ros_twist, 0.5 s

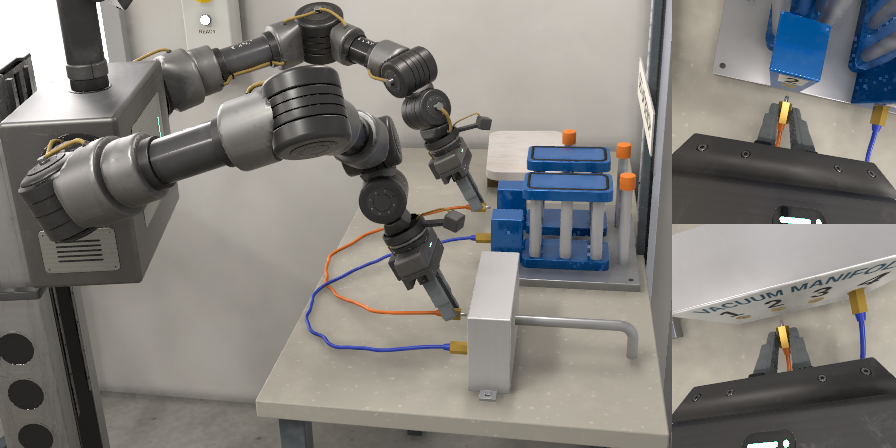R 604 -183 60, 44 -10 -89, -21 -98 0, 17. L 696 238 61, 44 -10 -89, -22 -98 0, 17. Base. Camera 493 -1485 771, -4 92 -40, 100 2 -6

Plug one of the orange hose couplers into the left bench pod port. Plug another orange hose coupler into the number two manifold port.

right_twist: {linear: {x: 0.016, y: -0.003, z: 0.001}, angular: {x: 0.00, y: 0.00, z: 0.02}}
right_gripper: {position: 0.000}
left_twist: {linear: {x: 0.017, y: -0.002, z: 0.001}, angular: {x: 0.00, y: 0.00, z: 0.00}}
left_gripper: {position: 0.000}
cmd_vel: {linear: {x: 0.000, y: 0.000}, angular: {z: 0.000}}
